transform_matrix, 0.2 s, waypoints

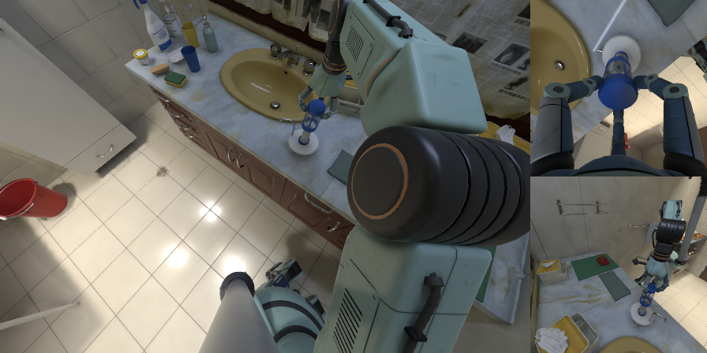R 354 548 231, 5 7 -100, -84 -54 -8, 49, tips 0 -33 145, 28 16 145, -28 16 145. Camera 2 260 671, 19 34 -92, 87 -49 0
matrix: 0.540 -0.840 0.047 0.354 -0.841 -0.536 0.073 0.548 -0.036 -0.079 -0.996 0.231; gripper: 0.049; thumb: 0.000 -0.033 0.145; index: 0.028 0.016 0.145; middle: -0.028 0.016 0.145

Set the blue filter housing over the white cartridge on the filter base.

matrix: 0.539 -0.841 0.032 0.354 -0.841 -0.537 0.056 0.549 -0.030 -0.057 -0.998 0.214; gripper: 0.034; thumb: 0.000 -0.015 0.139; index: 0.003 0.002 0.134; middle: -0.004 0.003 0.134
